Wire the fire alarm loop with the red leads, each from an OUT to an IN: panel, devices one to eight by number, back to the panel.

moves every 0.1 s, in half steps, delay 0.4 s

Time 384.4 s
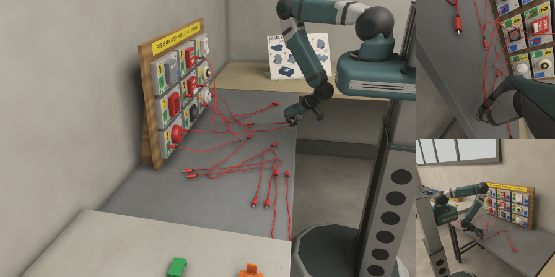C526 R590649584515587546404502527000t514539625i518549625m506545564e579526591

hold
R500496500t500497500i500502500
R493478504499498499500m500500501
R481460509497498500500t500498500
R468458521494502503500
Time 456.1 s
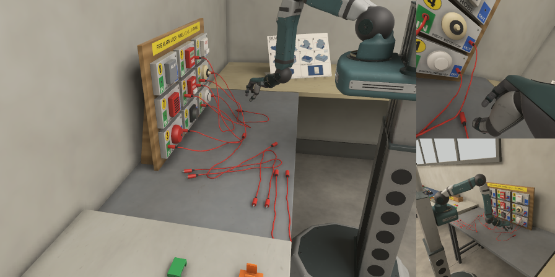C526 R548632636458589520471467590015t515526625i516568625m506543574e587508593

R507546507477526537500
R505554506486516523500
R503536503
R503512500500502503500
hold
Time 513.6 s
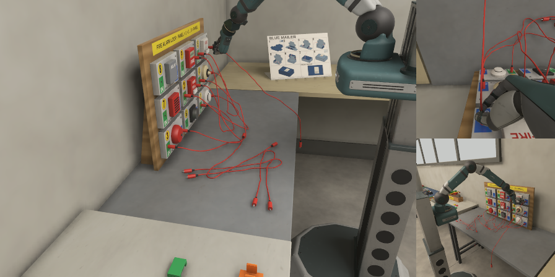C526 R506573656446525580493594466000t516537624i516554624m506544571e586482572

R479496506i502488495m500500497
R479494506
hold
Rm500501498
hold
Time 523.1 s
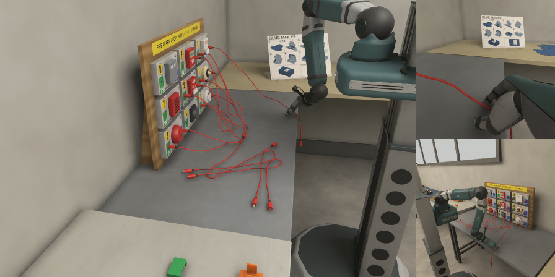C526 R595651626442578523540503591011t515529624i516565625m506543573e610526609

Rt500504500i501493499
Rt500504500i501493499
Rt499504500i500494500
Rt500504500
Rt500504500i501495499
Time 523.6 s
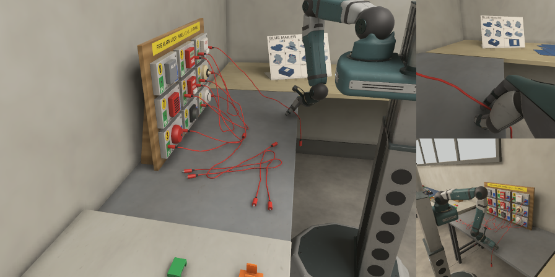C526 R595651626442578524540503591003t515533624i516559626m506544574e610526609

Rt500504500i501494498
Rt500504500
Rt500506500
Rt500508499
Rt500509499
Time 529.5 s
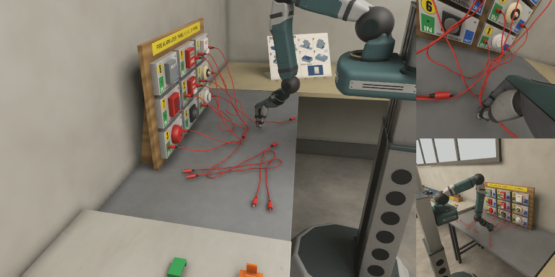C526 R552647584481597484446503584000t514542625i517551626m507545563e571509577

R482480465509474492500
R483480464508474490500
R483480464506474492500
R482480462507474493500
R482480462507472493500
R482482465507474493500
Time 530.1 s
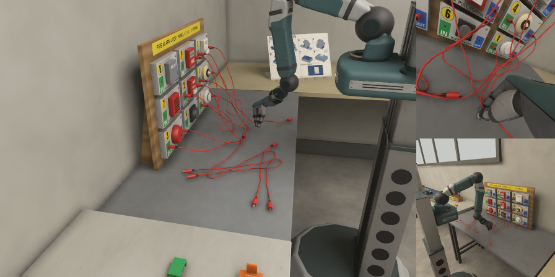C526 R550644579486598486435502576000t514542625i517551626m507545563e569505573

R488490478503484494500
R495496491
Rt501505498i500494498m500499503
Rt501494499i499506500m500499506
Rt501487499i498514500m500497508
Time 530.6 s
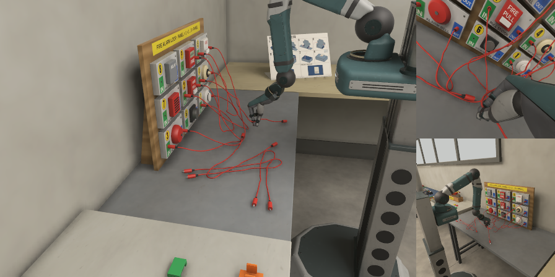C526 R546639571496599491420502560000t514542625i517551626m507545563e567498564

Rt501486499i499515500m500499508
Ri498513499m500500503
Rt500495500i499506500m500500502
Rt500499500i500501500m500501502
R500496500t500499500
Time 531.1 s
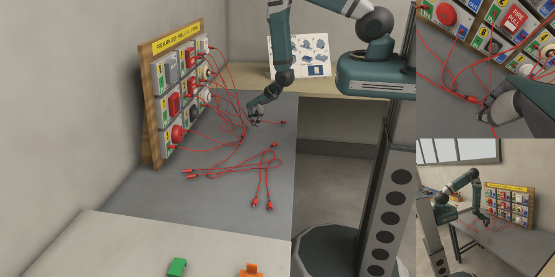C526 R545639569498600491417503556000t515537625i516556625m507543568e567498563

R503478503i500499500
R507460505503500500500
R518456514504500499500
R530460524507498496500
R540464531507498493500
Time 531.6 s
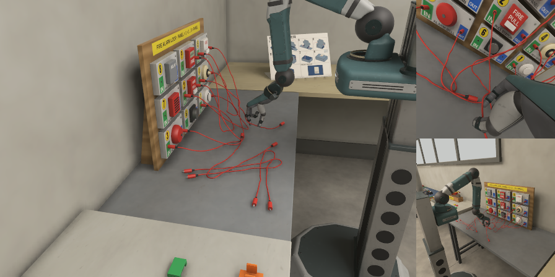C526 R545638569498600491417503556013t515527624i515567625m507543574e567497563

R542468532507500493500
R527480521504500496500
R511494509
hold
hold
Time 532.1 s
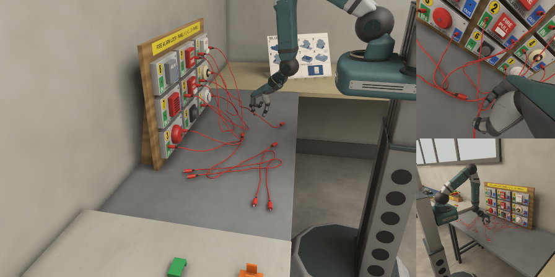C526 R551628573500600496417503556014t515526624i515567625m507544574e575486563

hold
hold
hold
hold
hold
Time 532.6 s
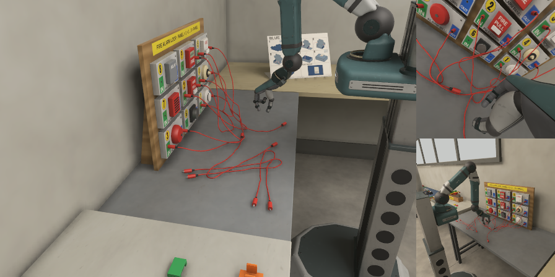C526 R555625576502600498417503556014t515526624i515567625m507544574e579484565

hold
hold
hold
hold
R543510526500514500500
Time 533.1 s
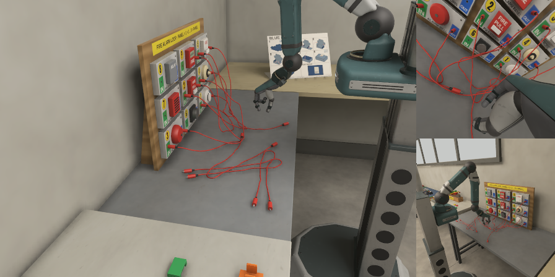C526 R555625576502600498417503556014t515526624i515567625m507544574e579484565

R587518553500530500500
R603522563501536501500
R602524561500536500500
R597526558501536499500
R590530553501534499500
R566542540501524499500
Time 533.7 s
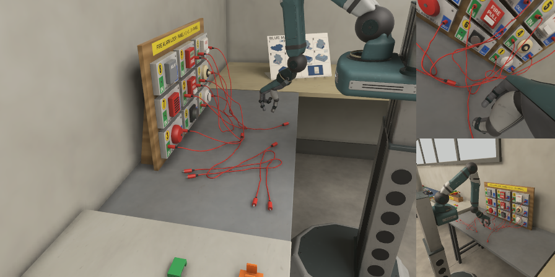C526 R564627581502600498424503565014t515526624i515567625m507544574e582486572

R540550523501514499500
R518534511
R507512505500502500500
hold
hold
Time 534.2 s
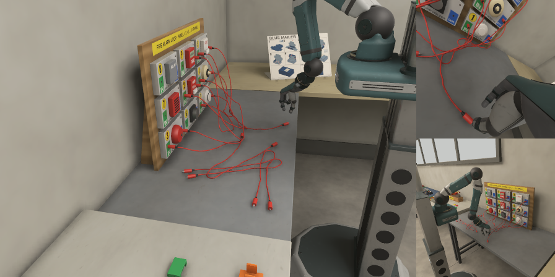C526 R587636595501600497446503584014t515526624i515567625m507544574e594496591

R501500501500500500500
hold
hold
hold
R487522498500496500500
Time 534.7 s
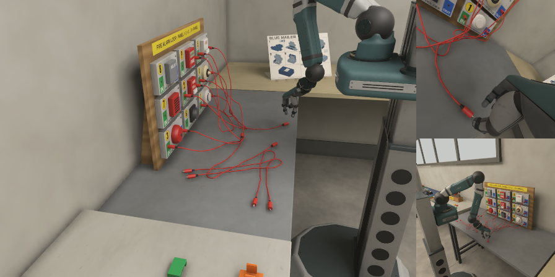C526 R589640596501600497449503586014t515526624i515567625m507544574e594501594

R476542498500492500500
R477546499500494500500
R486538499500496500500
R493528498
R499522499
hold
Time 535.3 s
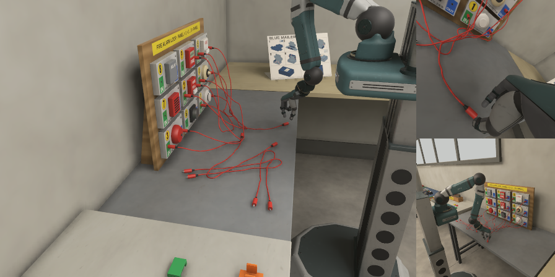C526 R587645596502600498447503584014t515526624i515567625m507544574e592506595

R500504500
Rt500505500i500496500
hold
Ri500496500
Rt500504500i501495500
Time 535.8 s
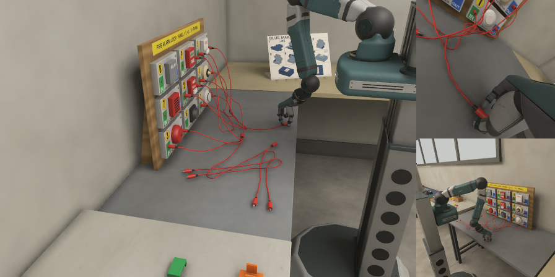C526 R585652596501600498445503584014t515526624i515566625m507544574e589514596

Rt500504500i501495500
Rt500504500i501494500
R502504496t500504500i501493500
Rt500504500i501492499
Rt500504500i501491499
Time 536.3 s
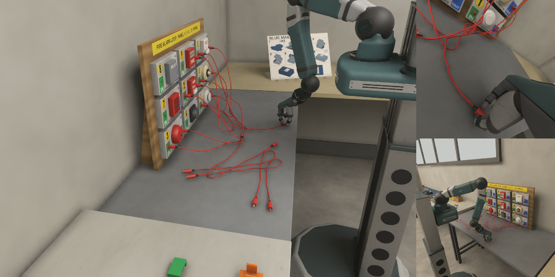C526 R585652596501600498445502584008t515531624i515564626m507544574e589514596

Rt500502499i501493498
Rm500500498
Rm500500497
hold
Ri501495499m500500498
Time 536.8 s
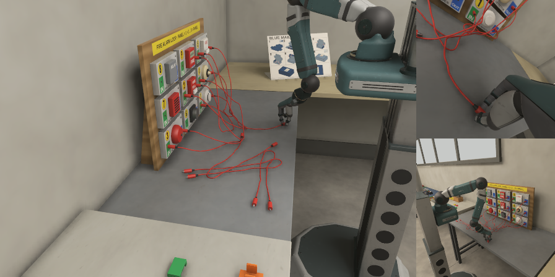C526 R584651596501600498445502584002t515536625i515561627m507544574e589514596

hold
R500504497503490494500
R496504498509474486500
R493504501515464481500
R492504500518460481500
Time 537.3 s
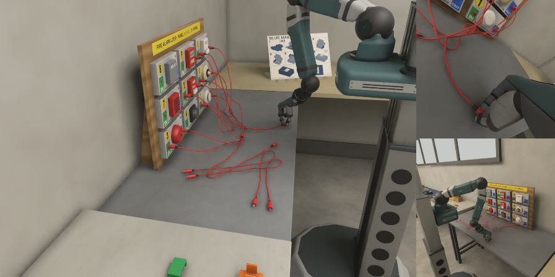C526 R584652596501600498445502584002t515535624i516560626m507544571e589514596

R492502500519458480500
R492502500521460481500
R492504500523460484500
R492504497525462486500
R492504497528462486500
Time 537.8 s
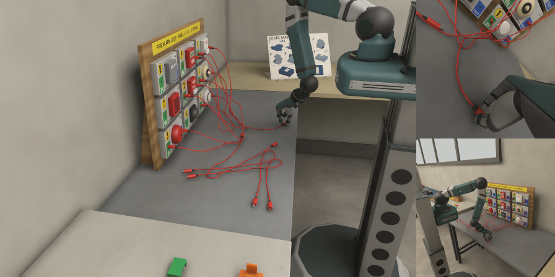C526 R584652597511599510427501568002t515533625i516557626m507544571e587514595

R493504498530464489500
R494506497532466490500
R496506496534468490500
R497506494536470492500
R496506496537472493500
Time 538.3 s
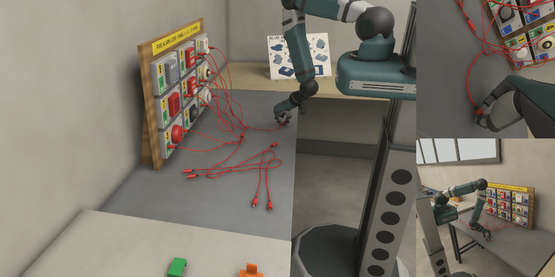C526 R582652598518591537408502538003t515533625i516557626m507544571e583518593

R496506496531480496500
hold
R500502500504498499500
hold
hold
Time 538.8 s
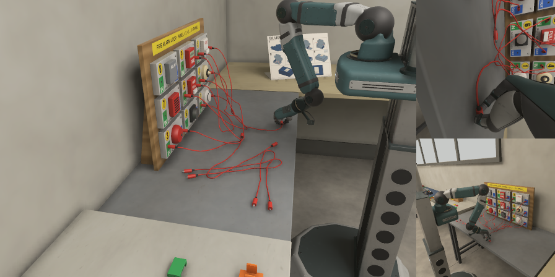C526 R581652598509573568401502511003t515533625i516558626m507544571e579531592

Rt503510497i501495498
Rt503515496i501491497m500500497
Rt504517495i502488496
R500498500t503516495i502487496m500500497
R500484500500500500500t503515495i502487495m500500497
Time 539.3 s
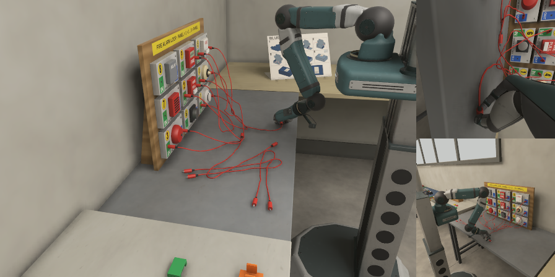C526 R580652598506568573400503506003t515533625i516558626m507544571e578535591

R497466500t503512496i502488496m500500497
R497450497500498500500t501508498i501492498m500500497
R495444494500496497500t501507498i501494498m500501498
R481452479502484490500
R469462463505472485500
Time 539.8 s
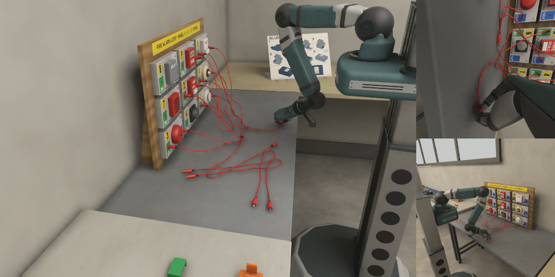C526 R580650598506568573400503506001t516536624i516559626m507544566e578533591

R460470450506466483500
R456476446507462480500
R453478446507460480500
R454478444508460482500
R453476443509458481500
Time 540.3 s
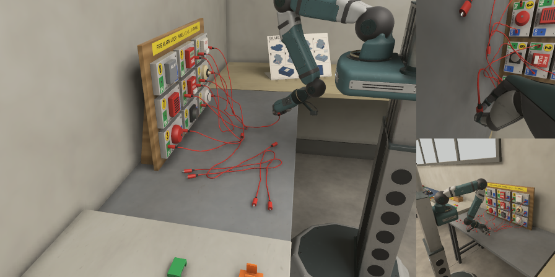C526 R575637592501566575401511492002t516536624i516559626m507545564e575518586

R454476441509458481500
R454476441509460483500i501492498m500499501
R454478441509460483500t500509497i501491497m500499500
R454478441511460485500t501510497i502489497m500500499
R457476441511460485500t500509497i501491497
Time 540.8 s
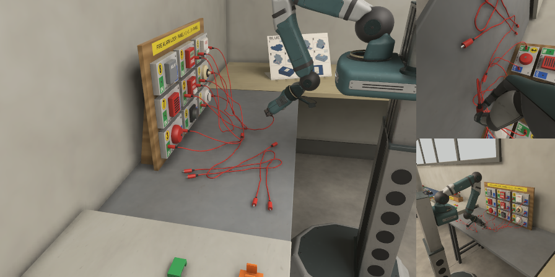C526 R562631577483561578415531457002t516536624i516559626m507545564e566506568

R457476441511460485500t501510497i502490497
R454478444512462486500t501512496i502488496
R448482455512464486500t501513496i502487496
R440486470513468485500t501514495i502486495
R428492490513472485500m500500499
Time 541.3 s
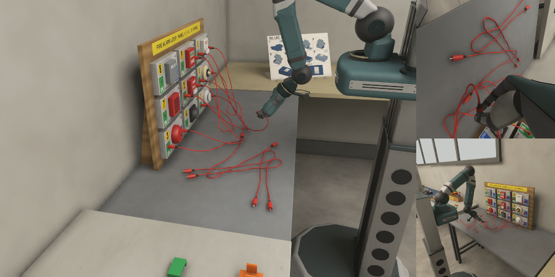C526 R549624561463557573442548434001t516536624i516559626m507545564e564493549

R419500506515476484500
R414508519512480484500
R414512527511484485500
R420516525508488490500
R425518522504492496500
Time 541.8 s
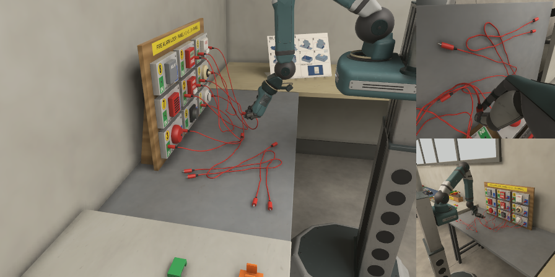C526 R532620554449554567472563427001t516536624i516559626m507545563e568484538

R433522518
R437524517500500500500t500512496i502488496
R438524518500502500500t500513495i502486495
R437524517t501514495
R437526517
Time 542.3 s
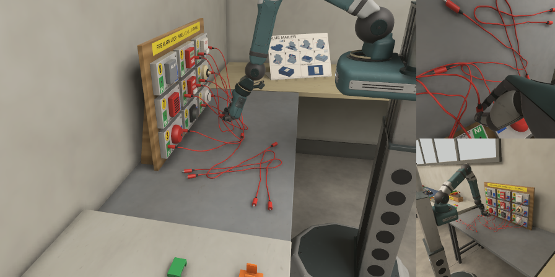C526 R510625560446554565487570430001t516536624i516559626m507545563e565489540

R438526516
R437524514500502500500
R441522513
R464514508
hold
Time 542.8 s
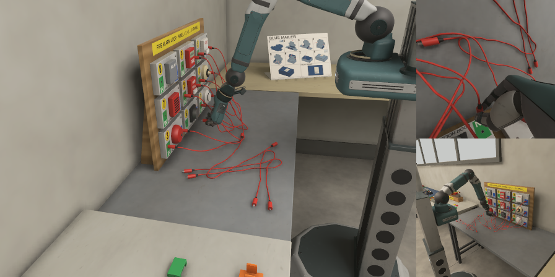C526 R493632565447554565487571430001t516536624i516559626m507545563e559500543

Rt501512496i502488496
Rt500508498i501492498
Rt500506498i501493498m500500501
Ri501493498
R500500500t501507498m500500502
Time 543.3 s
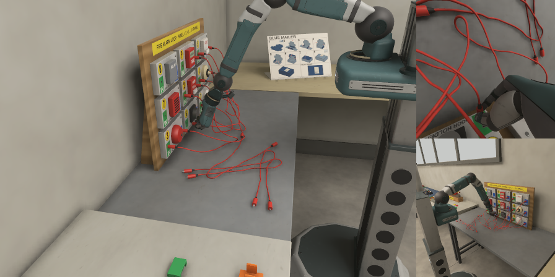C526 R483635568448554565486570430001t516536624i516559626m507545563e555509544

hold
R497500500
R490496501501498499500
R482494501502496496500
R480496502
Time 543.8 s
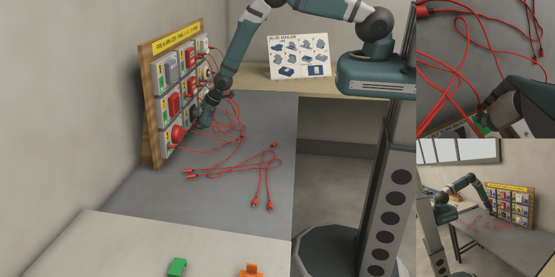C526 R483635568447554565486570430002t515535624i516559626m507545564e555509544

R484500504501498499500
R490500504
hold
R496498501
R496500501501498501500
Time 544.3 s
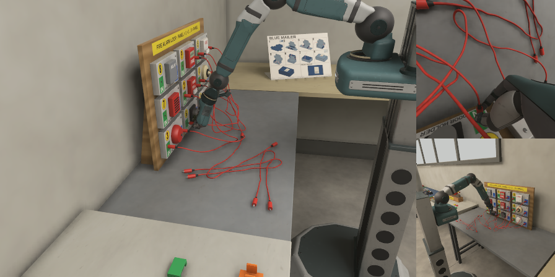C526 R479635568447555565489571431002t515535624i516559626m507545565e555510543

Rt501508498
R499500501501498504500t501510497i501491497m500500499
R499500501501500510500t501511497i501490497
R499500501498504510500t501512496i502488496
R496498501494510503500t501513496i502487496
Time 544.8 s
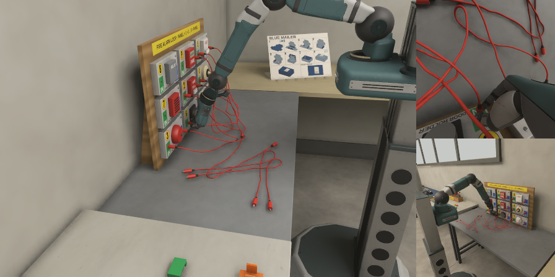C526 R478635569446554565489572431001t516535624i516559626m507545565e555511544

R494496500490512495500t502514495i503486495m500500499
R494498500495506494500
R496500501500498494500
R499500501503496500500i501486495
R499502501503498506500
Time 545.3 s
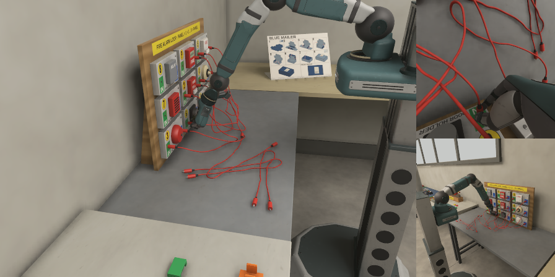C526 R478635569447553566484570430001t516536624i516559626m507545564e555511544

hold
hold
hold
R497500503500502503500
R497500503501502507500
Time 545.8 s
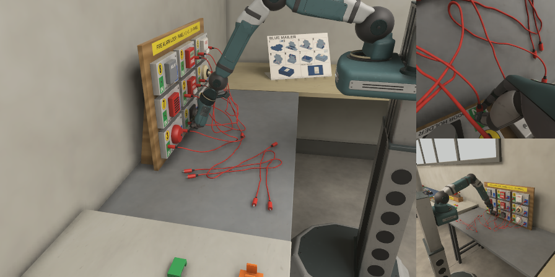C526 R478635568447554566484570430000t516537624i516559626m507545563e555511543

R497500503504498507500
R496502504506494503500
R496500504502496496500
R494496503496502490500
R493494501492508491500
R493496501490514495500
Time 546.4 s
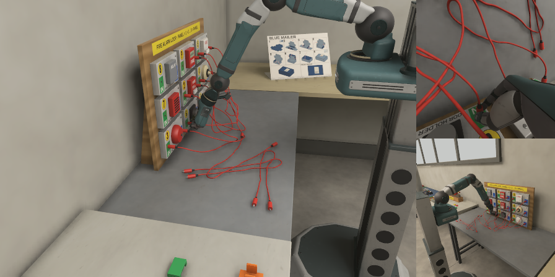C526 R478635568445551566482570431000t516537624i516559626m507545563e555511543

R494500503494510505500
R497502503501502513500
R497502503505496509500
R496500504507492502500
R496500504504494499500
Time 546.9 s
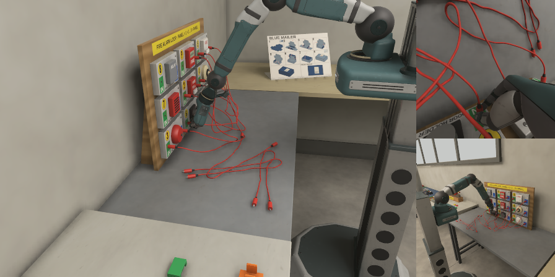C526 R477634568451557566483568429000t516537624i516559626m507545563e554511543

hold
Rt499513495
hold
Rt500510497i502489497
R497500503t500503499i500496499
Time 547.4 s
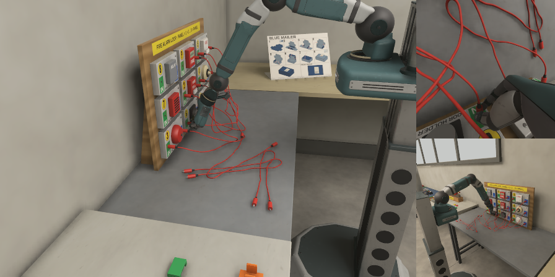C526 R477635569447553566482569430000t517537624i516559626m507545563e554511543

Rt501499500i500501500
R499500501t500497500i499503500
R501500501t500495500i500505500
R508502503501498501500t499493500i500506499m500499505
R514506503504496502500i500504499m500499504
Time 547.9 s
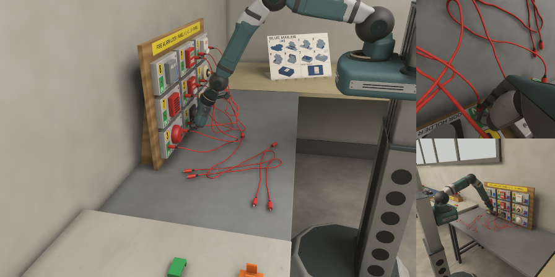C526 R477635569447553566482569430001t516537624i516560626m507545563e554511544

R520506501506494503500t499497500i500501499m499499507
R521504500506494503500
R516502499504496502500i500499500m499501504
R510502499501498501500m500501503
R504500499501498501500m500500503
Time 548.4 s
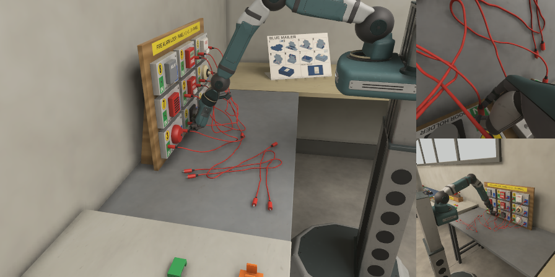C526 R479635569445551566483570431011t516529624i515566625m507544566e555511544

Rm500500502
Rm500500502
hold
hold
R499502499
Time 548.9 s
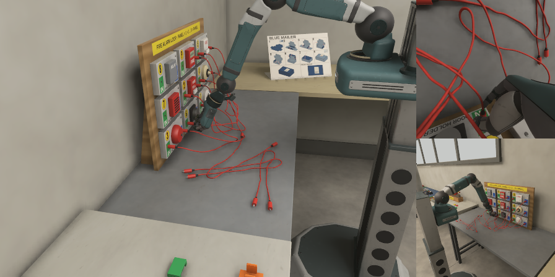C526 R482636569442548566484572433011t516528624i515566625m506544572e555510544

R499502496t499504500i500496500
hold
Ri500496500
R500500500t500503500i500496500
Rt500503500i500496500
Rt500503500
Ri500497499
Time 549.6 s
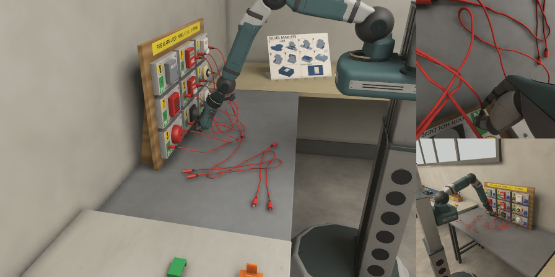C526 R482636568441548565484572433007t515531624i516563625m506544574e555510544

R500500500t501507498i501493498m500500498
Rt500501500i500499500m500499500
R499498501t501504499i501495499m500500499
R494496503t501510497i502490496m500500497
R490496504t501513496i502487495m500500497
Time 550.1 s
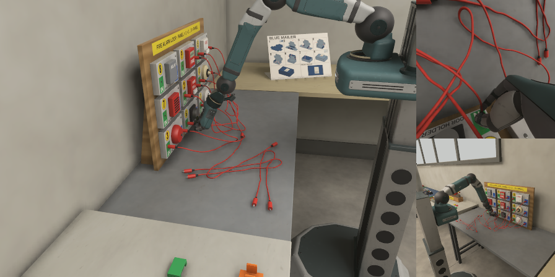C526 R482636568441548565484572433001t515535624i516558625m506544574e555510544

R486496505t501513495i502487495m500500497
R481496506m500500497
R480496508m500500497
R478496509m500500497
R477494507
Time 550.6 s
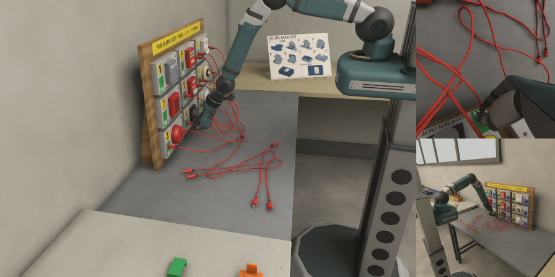C526 R481636568442548565484572433000t516537624i517554624m506544571e555510544

Rm500500497
hold
hold
R487494506m500501498
R493496504
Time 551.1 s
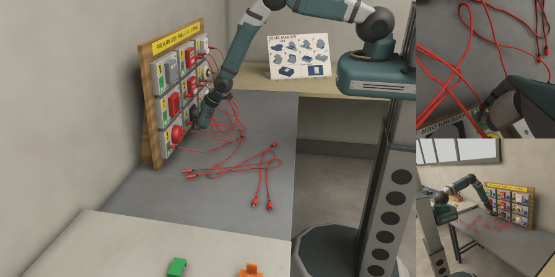C526 R480636569442549565485572433000t517538623i517554624m506544567e555511544

R499498501
R504498502t500512496i502488495m500500499
R504498502t500507498i501493497m500499502
Rt500497500i500503499m500499506
Rt499491501i498509500m500500507
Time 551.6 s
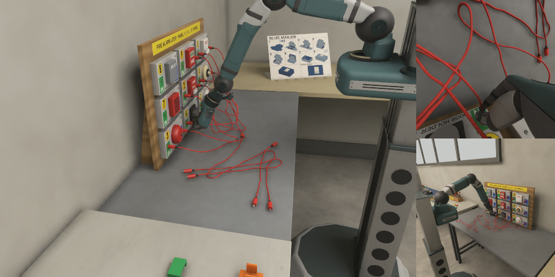C526 R480635569442548565484572433000t517538623i517555625m506545564e555511544

Rt499490501i498510501m500500504
R500500500t500492501i499508501m500500502
Rt500497501m500500502
Ri500501500
Rm500500502
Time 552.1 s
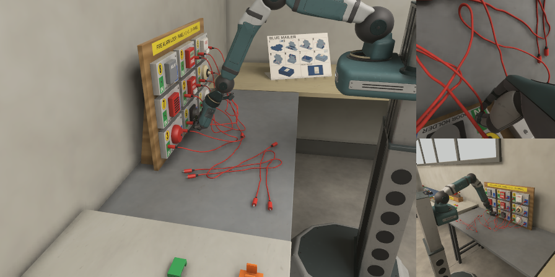C526 R480635569441548566484572433004t515533624i516560624m507544570e555510544

Ri500499500m500500502
hold
R503498497m500500502
R513492488500498500500
R525486480500496500500
R541484476
R553484475500496500500
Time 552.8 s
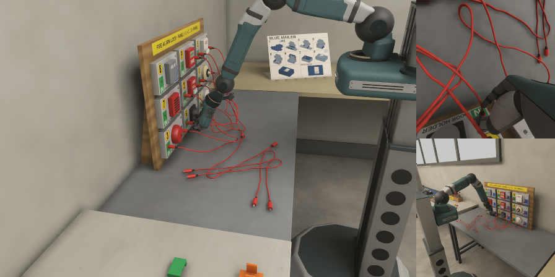C526 R481635569441548565484572433011t515528625i515565625m507544573e555510544

R566486475
R576486471t500499499i499501500
R573490458496502504500
R563494442491504508500t500497500i500503500
R546496423485506511500t500497500
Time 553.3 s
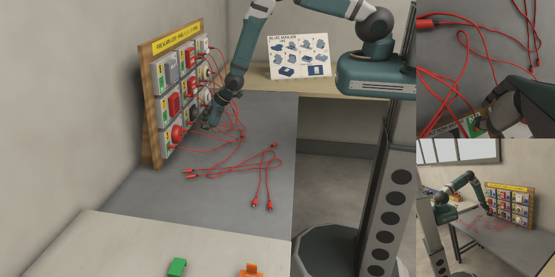C526 R491632563440548564486572433011t515528625i515565625m507544574e557503542

R534498404478508515500t500495500i500505500
R525500391474510516500
R519502388470508514500t500495500i500505500
R511504387468508513500
R501504391465508513500t500497500i500503500
